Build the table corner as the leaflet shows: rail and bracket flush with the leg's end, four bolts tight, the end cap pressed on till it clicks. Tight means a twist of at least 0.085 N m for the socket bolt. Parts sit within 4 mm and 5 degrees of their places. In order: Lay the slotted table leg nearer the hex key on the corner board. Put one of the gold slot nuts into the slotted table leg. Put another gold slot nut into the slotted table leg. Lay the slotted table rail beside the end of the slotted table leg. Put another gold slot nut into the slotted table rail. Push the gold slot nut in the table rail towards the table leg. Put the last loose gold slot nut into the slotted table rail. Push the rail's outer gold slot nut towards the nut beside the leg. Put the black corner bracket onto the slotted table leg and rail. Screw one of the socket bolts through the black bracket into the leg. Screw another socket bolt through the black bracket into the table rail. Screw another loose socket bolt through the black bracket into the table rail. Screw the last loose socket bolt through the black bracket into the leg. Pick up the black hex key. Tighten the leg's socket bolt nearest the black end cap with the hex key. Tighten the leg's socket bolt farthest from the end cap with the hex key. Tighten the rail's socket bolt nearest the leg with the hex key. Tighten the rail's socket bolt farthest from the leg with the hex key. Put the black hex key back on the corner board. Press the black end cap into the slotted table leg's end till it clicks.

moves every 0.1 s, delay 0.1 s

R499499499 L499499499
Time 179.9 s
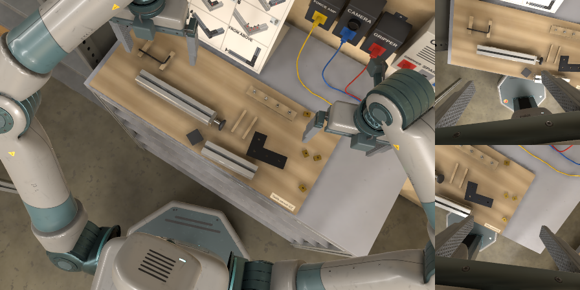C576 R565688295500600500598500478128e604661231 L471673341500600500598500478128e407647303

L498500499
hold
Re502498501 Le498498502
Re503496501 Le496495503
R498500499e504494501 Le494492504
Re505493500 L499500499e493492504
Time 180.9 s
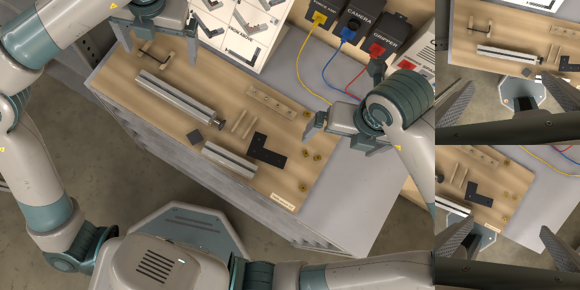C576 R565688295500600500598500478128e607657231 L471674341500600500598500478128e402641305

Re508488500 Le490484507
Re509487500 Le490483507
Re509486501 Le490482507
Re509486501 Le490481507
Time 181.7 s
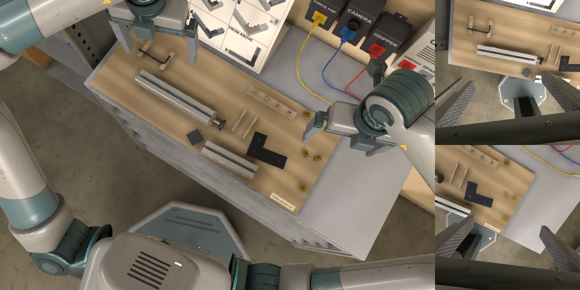C576 R565688295500600500598500478128e613648230 L471674341500600500598500478128e395629309

Re508485501 Le493482508
R499499499e508485502 Le493482508
Re507485502 Le494482508
Re507485502 Le494482508
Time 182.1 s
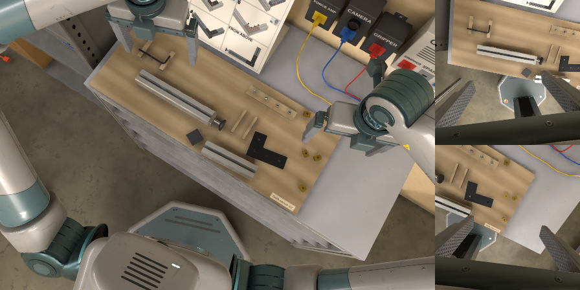C576 R565688295500600500598500478128e616642230 L471674341500600500598500478128e393622311

Re507484502 Le495482508
Re507484502 Le495482508
Re506484503 Le495482508
Re506484503 Le496482508
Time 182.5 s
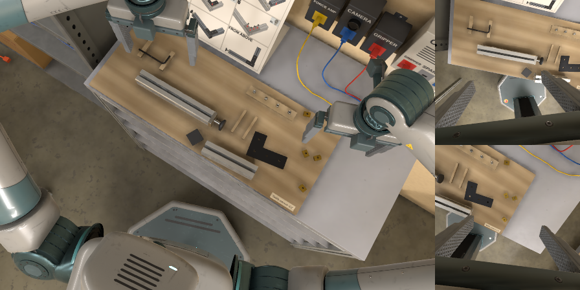C576 R565688295500600500598500478128e618637230 L471674341500600500598500478128e391615313

R499498499e506484503 Le497482508
Re505484503 Le497482508
Re505485503 Le498484507
Re504488503 Le498487506
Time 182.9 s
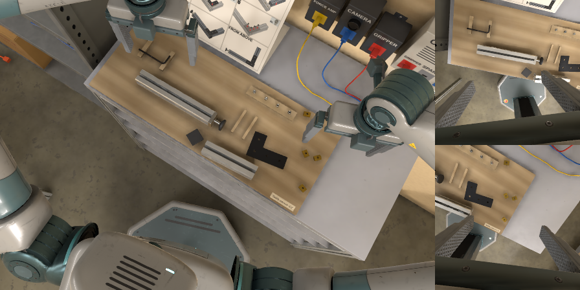C576 R565688295500600500598500478128e620631231 L471674341500600500598500478128e389609315

Re503490503 Le499490505
Re502492503 L499498499e499492505
Le500494504
R499498499
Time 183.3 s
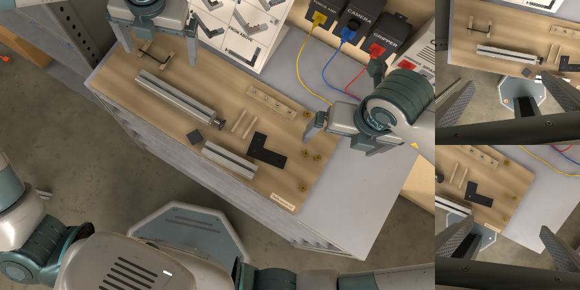C576 R565688295500600500598500478128e621628231 L471674341500600500598500478128e389606317

Re500496502 Le500497502
hold
R498498499
hold
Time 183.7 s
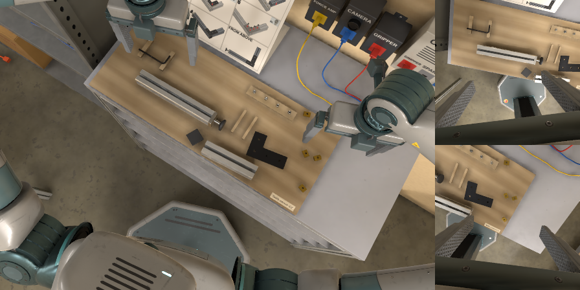C576 R565688295500600500598500478128e621627231 L471674341500600500598500478128e389605317

hold
hold
B496504502
B486514507
B475525513
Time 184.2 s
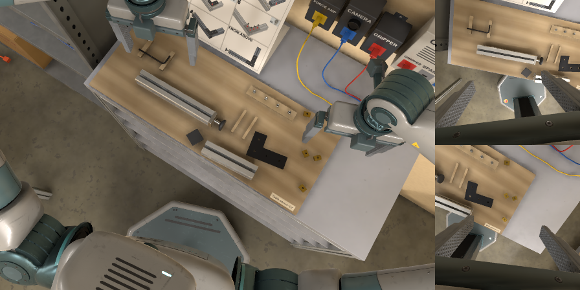C576 R564688295499600500598501478128e618627231 L470674341499600500598500478128e385604315

B467533516
B464535517
B468532516
B477522512
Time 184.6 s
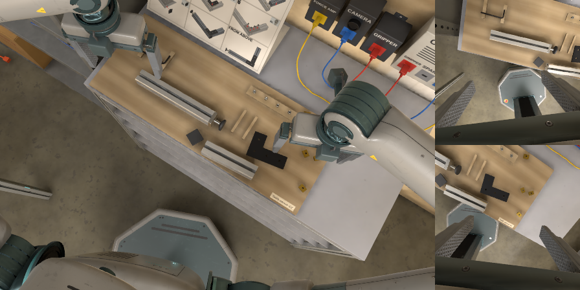C576 R542687288500600500599500483128e601627227 L446673329500600500599500483128e364604300

B490510505
hold
hold
L500499499
